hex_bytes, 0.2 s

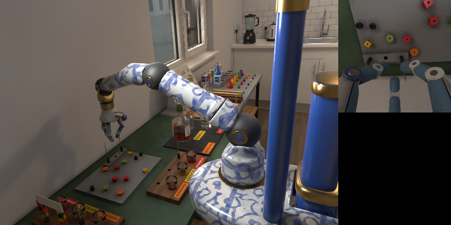R -320 540 1036, -3 100 2, -86 -2 -51, 23, tips 0 -20 147, 17 10 147, -17 10 147. Base. Camera 707, -4 39 92, 100 9 0

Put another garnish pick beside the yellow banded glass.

71C97482C8147F3803D68800800800800800800800800800800800800
